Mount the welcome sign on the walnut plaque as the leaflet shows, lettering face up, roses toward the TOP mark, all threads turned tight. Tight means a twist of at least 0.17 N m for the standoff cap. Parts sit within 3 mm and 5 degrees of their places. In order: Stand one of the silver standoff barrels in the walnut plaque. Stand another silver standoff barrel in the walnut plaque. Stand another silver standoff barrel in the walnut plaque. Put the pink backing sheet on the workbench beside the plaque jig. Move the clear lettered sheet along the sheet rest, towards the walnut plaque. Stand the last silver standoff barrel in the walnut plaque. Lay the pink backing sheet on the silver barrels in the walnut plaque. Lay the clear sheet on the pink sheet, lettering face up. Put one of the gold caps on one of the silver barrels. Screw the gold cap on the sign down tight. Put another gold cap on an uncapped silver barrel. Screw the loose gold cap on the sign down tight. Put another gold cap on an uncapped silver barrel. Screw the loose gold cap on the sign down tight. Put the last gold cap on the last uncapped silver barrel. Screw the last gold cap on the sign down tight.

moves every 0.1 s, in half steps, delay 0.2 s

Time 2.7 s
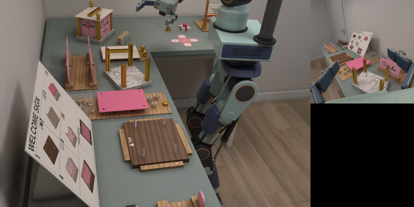C535 R507626596456509411412478542138e553536642

hold
B499501500
B498504501
B495508503
B493512505
B490516506
B488519507
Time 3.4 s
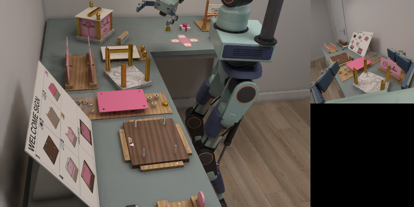C535 R507626594456509411412478541138e554536641

B486523508
B484526509
B483529510
B481531511
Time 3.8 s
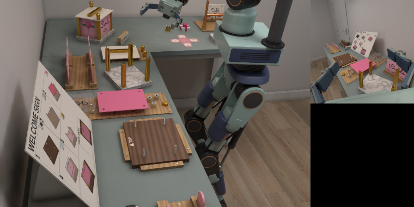C535 R512626585458509410411478539138e558536632

B479533512
B478535513
B478536513
B477537514
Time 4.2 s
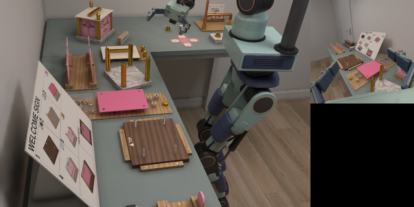C535 R521626568461509408410478536138e565536617

B477538514
B476539514
B477538513
B477537514
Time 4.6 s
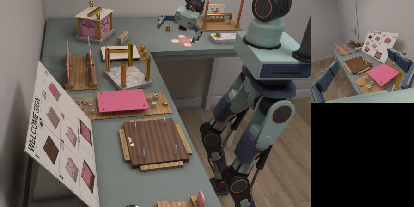C535 R530626552464509407408478533138e573536599

B478535513
B478535513
B479533512
B481531511
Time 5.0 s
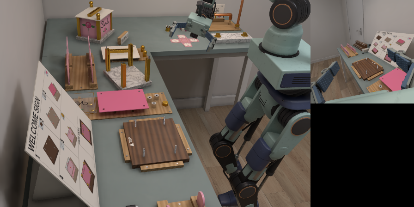C535 R543626530469509405407478529138e583536582

B483528510
B485525509
B486523508
B488519507
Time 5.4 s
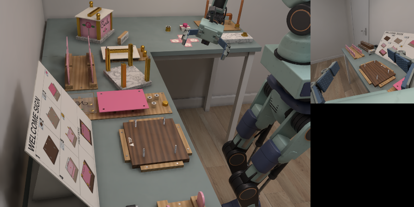C535 R553626516471509405406478526138e592536568

B491515506
B493511504
B496507502
B498504501
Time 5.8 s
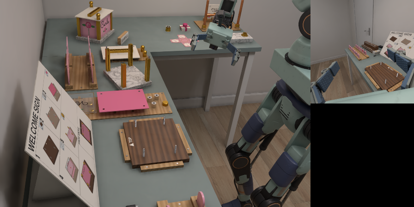C535 R560626506474509404405478524138e598536560

hold
hold
hold
hold
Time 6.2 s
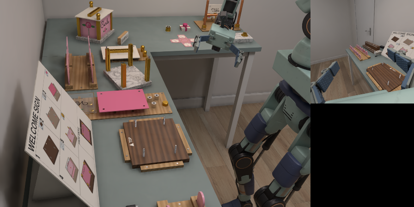C535 R562626503474509404405478523138e599536558

R503502497503496505500
R508506493510492512500
R510508490516486520500
R515510487521480527500
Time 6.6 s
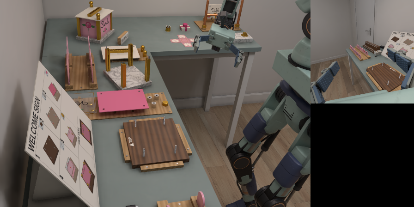C535 R563626503475509404405476522138e599535557

R519514486524474532500e495480466
R521518486528468541500e494476460
R523520489531462547500e501472457
R524522493533454556500e504468454
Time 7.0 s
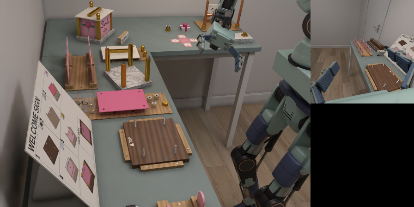C535 R566629500486520403410456504138e599532553

R523524499534448560500e507466448
R520524504533440564500e512466445
R514524511532432568500e516464444
R506520520532424572500e523462441
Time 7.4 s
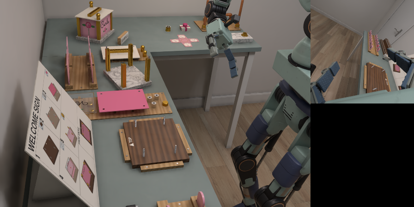C535 R571634499505542409440429464138e599525543

R496516528531418574500e527464440
R485510534529410574500e533464442
R472500537528406571500e536466444
R459490538528400571500e542468446
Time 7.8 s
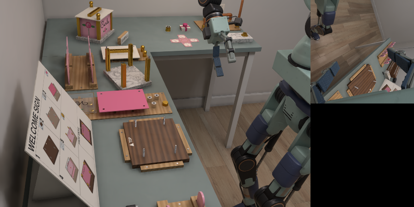C535 R572638503520569431512428432138e604518531

R448480534527398565500e545470450
R438468530528396561500e548474455
R431458524529398557500e552476460
R427448515529400553500e554478467
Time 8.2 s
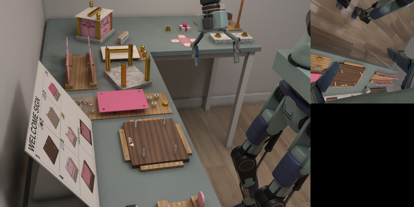C535 R564636510516592463586469460138e613511519

R425440506531402547500e553482472
R424432500534404544500e552486476
R426426492534410540500e553488481
R435426486531420535500
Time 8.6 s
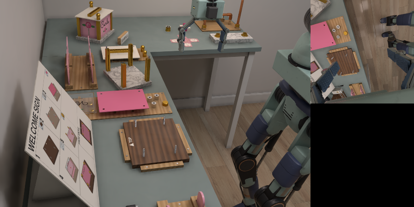C535 R549625514494599490595508531138e624506512

R441426481530428533500
R450430477529436529500
R458436477528446524500
R466444478524456522500
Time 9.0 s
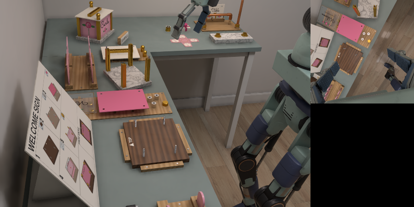C535 R536611512472596502559516579138e634504509

R473452482519464518500
R483464486514474513500
R488478491509484508500
R493490494505492503500
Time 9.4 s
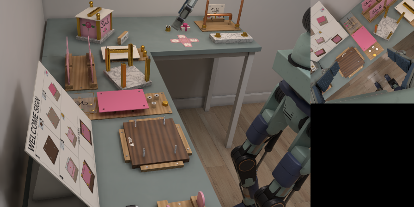C535 R527597507452588506519504598138e641503508

hold
hold
hold
hold
